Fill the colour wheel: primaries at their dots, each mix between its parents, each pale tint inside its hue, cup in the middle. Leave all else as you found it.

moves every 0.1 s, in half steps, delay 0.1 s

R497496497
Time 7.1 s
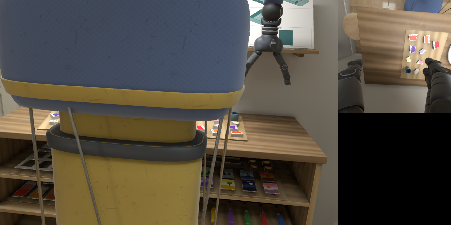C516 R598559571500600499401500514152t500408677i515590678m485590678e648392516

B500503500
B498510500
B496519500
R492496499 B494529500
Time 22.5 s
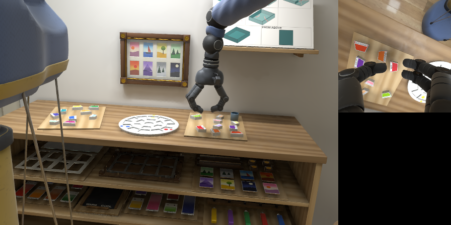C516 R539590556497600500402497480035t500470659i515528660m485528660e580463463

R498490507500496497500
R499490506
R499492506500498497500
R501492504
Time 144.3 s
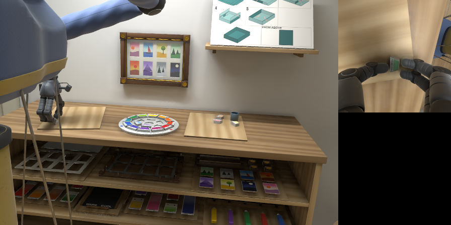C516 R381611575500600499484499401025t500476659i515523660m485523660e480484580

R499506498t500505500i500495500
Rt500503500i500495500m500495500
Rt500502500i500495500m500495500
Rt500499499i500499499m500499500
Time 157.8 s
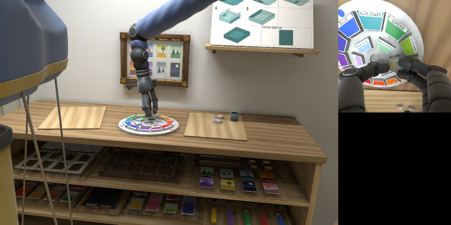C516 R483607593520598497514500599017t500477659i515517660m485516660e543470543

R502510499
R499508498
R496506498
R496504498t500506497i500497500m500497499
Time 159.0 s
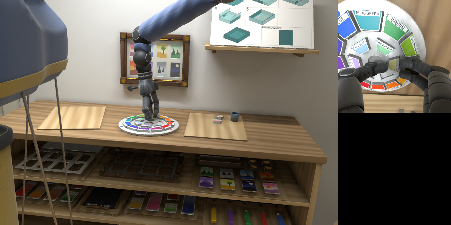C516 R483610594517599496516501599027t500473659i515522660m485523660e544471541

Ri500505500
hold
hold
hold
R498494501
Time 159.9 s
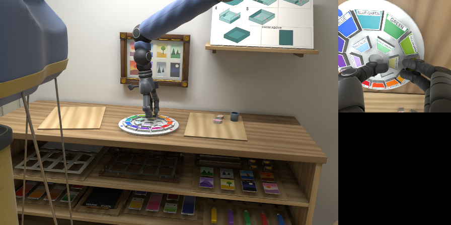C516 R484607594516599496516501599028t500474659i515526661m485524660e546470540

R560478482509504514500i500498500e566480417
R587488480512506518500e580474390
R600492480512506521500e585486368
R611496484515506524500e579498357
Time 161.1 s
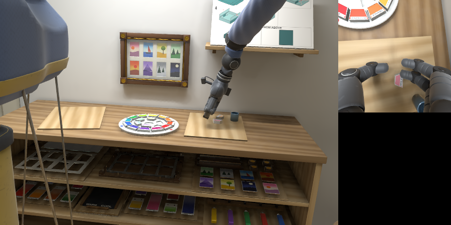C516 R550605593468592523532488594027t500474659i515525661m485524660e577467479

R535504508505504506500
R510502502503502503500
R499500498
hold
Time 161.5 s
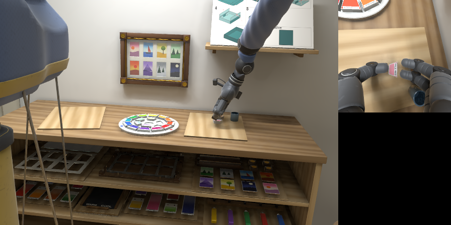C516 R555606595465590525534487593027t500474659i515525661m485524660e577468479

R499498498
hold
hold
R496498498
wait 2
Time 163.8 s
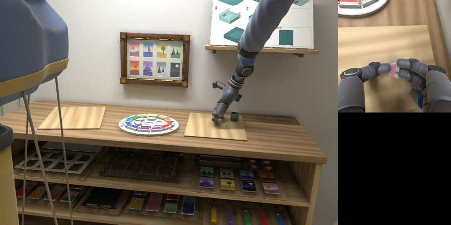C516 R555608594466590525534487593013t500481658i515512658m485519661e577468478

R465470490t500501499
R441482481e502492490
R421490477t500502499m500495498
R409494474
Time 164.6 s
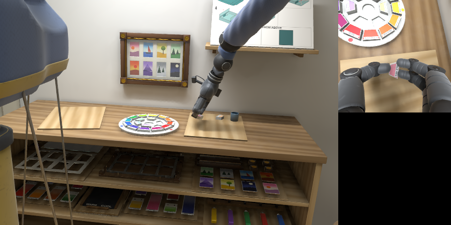C516 R527603586466591524531486594014t500479659i515513659m485518661e578467473

R407498475500444500500
R406498477500424500500
R407498475500412500500t500504499m500495498
R413498479499408498500t500504498i500499499e464492617
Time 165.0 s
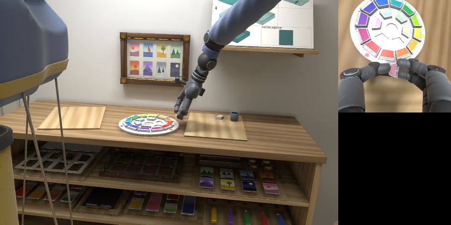C516 R508603580459591509489485598014t500479659i515513659m485518661e575467487

R421496482499406498500t500505497m500494497e455482631
R441496489499404498500t500505497i500498499e446478633
R464496494499404498500t500506497m500492496e440480632
R483496498499404498500e435478631
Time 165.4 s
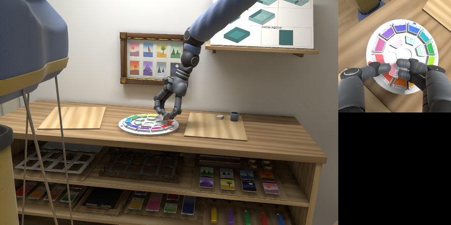C516 R494603576462591482431485570013t500480659i515512658m485519661e565463512

R491494502499404498500i500498500m500491496e426470628
R494496502499406498500e423468623
R494496502497406497500
R493496501499406496500
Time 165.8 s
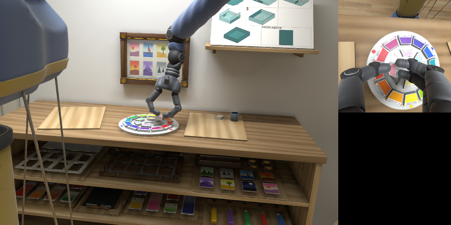C516 R493603576481591463402485512012t500480659i515510658m485519661e550456535

R493496501500406497500e420466592
R493496498500406497500
R493496498500404497500
R493496498500406497500e435470559
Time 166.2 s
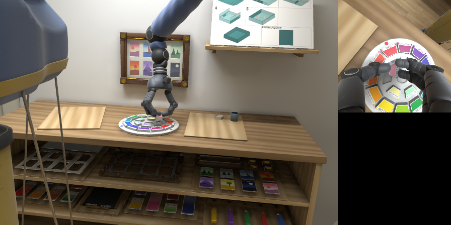C516 R493603576509591460416485448012t500480659i515510658m485519661e536449551

R495498497502406499500e455486540
R496496495502408499500e472502523
R496498493500406497500
R495498494500408497500e495512504
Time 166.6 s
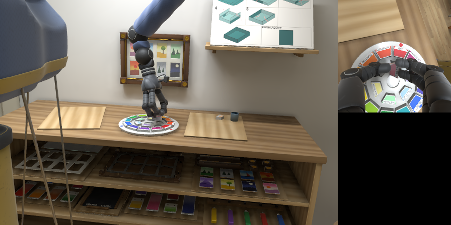C516 R493603576532591475467486407012t500480659i515510658m485519661e528446557

R495494497500408500500t500506498i500501500e511516491
R496498493500408500500
R498496494502408499500e540518467
R498498491502410499500t500505497
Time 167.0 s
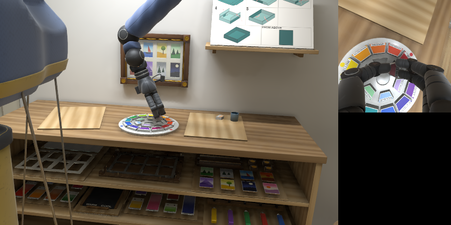C516 R493603576541591500532486406012t500480660i515511658m485519661e532448554

R501500492500416500500m500492496
R501502494500426500500e574526429
R500506497501440502500e589548406
R500508497501460502500e575552415
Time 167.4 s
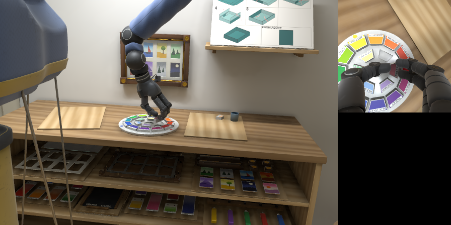C516 R492603576534591522578485439012t500480660i515511658m485519661e546453541

R500508497503480500500e545544442
R497504500e525532467
R497506497500498500500e521530472
Rt500503498i500502501m500493497e517524473
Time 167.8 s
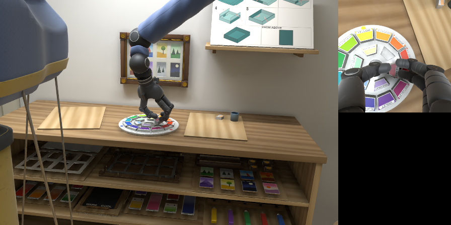C516 R493605576531591527586486450012t500480660i515511658m485519661e552460533

Rt500502498m500494497e515520477
Ri500502501
hold
Rt500503498
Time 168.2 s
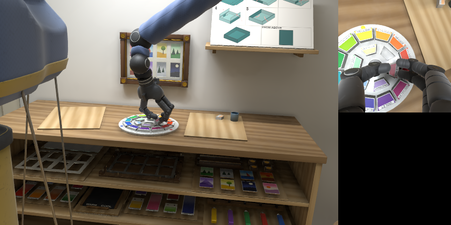C516 R493606576531591527586486451014t500479659i515513659m485518661e553463531

Rt500504498
R496498498500502500500
R496498498494506508500e518514472
R495500497486512517500e535528448
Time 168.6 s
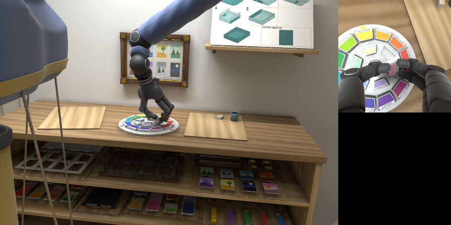C516 R492606576529592525585487449014t500479659i515513659m485518660e554463530

R496502495487512516500
R497506497
R496508501
R497510500
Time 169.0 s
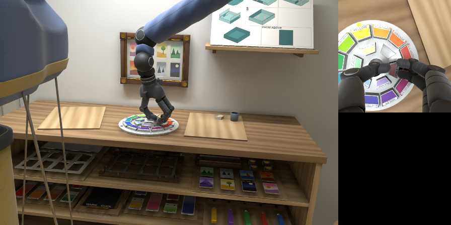C516 R492608575524595518583489446014t500479659i515513659m485518660e557467526

R497508500
R497506497t500503499m500495498
R497504497t500501499m500498499
Rt500499500m500501500
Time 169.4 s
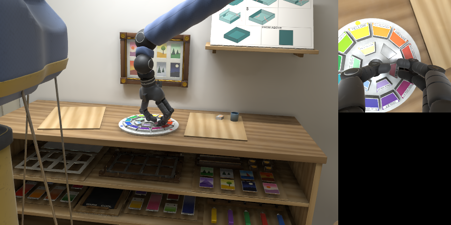C516 R492609575524595518583489446014t500480659i515513659m485518661e556468526

Rt500498500i500502500m500502500
Rt500496500i500504500m500504500
Rt500494500i500510501m500506500
Rt500496500
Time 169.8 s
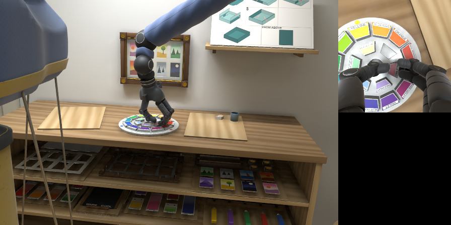C516 R492610575524595518583489446021t500476659i515517659m485522661e556468526

hold
Rt500500499i500503500
Rm500500499
hold
hold
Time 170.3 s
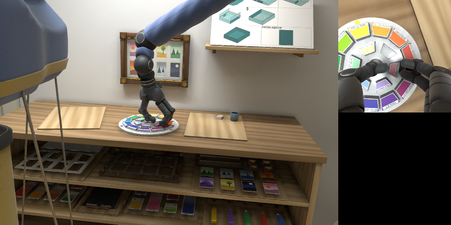C516 R492610575524595518583489446028t500474658i515524660m485524660e556468526

hold
R499494498
R499488498
R502478499
R508472504501500502500
R532474517506498501500
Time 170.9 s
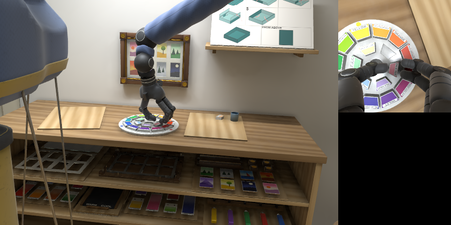C516 R493606576524595518583490446028t500474658i515524660m485524660e558466524

R559480534507494499500
R592488552512492498500
R612494563514492499500
R624496566516490497500e542496409
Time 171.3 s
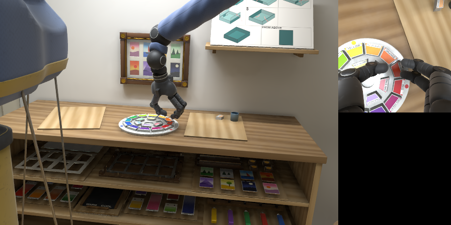C516 R510604586523594526586493449028t500474658i515524660m485524660e566465510

R627496569517490499500e535496414
R625496570517490499500e530496426
R625496570519490498500
R622496570519490498500
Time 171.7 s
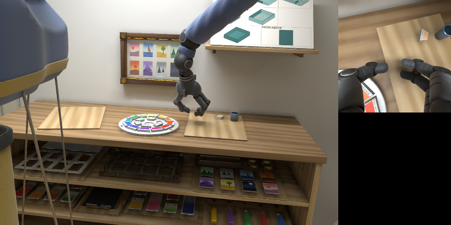C516 R536604601522590537589497455028t500474658i515524660m485524660e572463496

R620496567517490496500
R604496557516492497500
R580494543513492497500
R546494524
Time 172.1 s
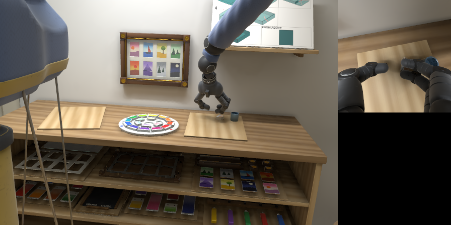C516 R558605614521586547592500460028t500474658i515524660m485524660e574465490

R519496510
R503498503
hold
hold
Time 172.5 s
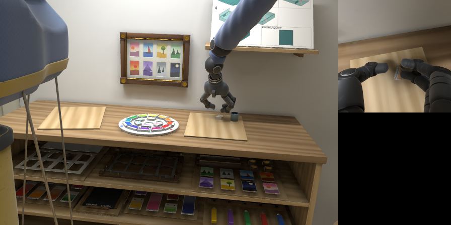C516 R561604615521585548592500461028t500474658i515524660m485524660e574465489

hold
hold
R494506499e496502514
R494514499
R494514499502500499500
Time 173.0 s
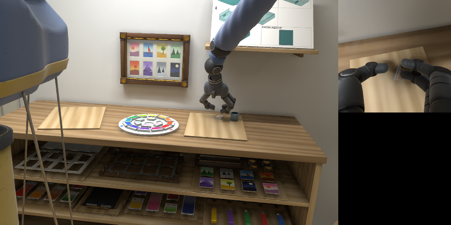C516 R560606616521585548592500461028t500474658i515524660m485524660e574465491

R499510498
R499506498
R497504497
R496500493
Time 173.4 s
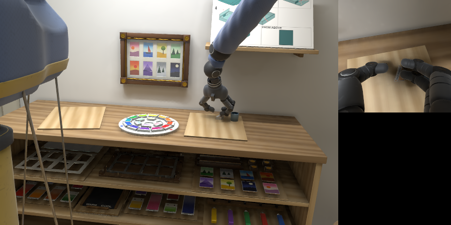C516 R560609615521585549592500461028t500474658i515524660m485524659e573466491

R494498484m500500501
R493498469
R493498457
R492498449
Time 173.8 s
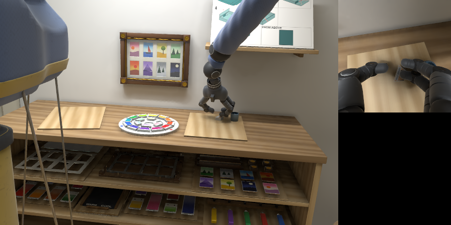C516 R560609610521585548592500461027t500474658i515524660m485523659e575466487

R491498448m500502502
R491498448
R491498448
R492500449e509494464
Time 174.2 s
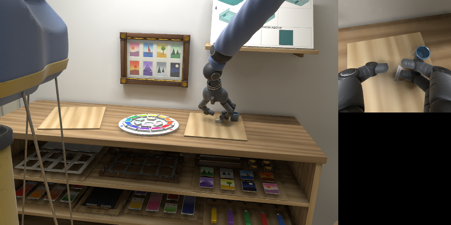C516 R558608600521585549592499461027t500474658i515524660m485523660e577466478

R492500449
R491500448m500503502
R490500446
R490500446
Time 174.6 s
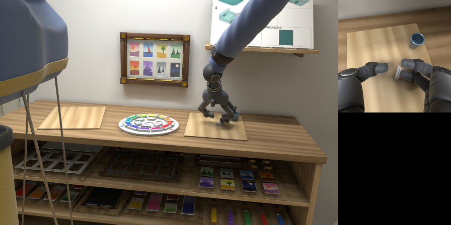C516 R557608590521585548592499461027t500474658i515524660m485523660e579465470

R492500452
R495500463
R494500477m500503502
R495494488
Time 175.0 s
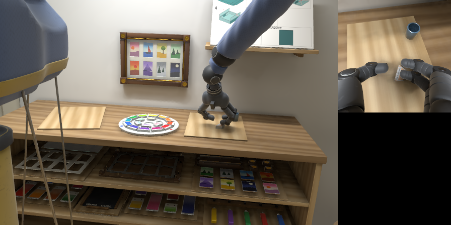C516 R556608582521585549592499461028t500474658i515524660m485524660e579465463

R498486494
R499480498
R499476498m500499499
R497482500
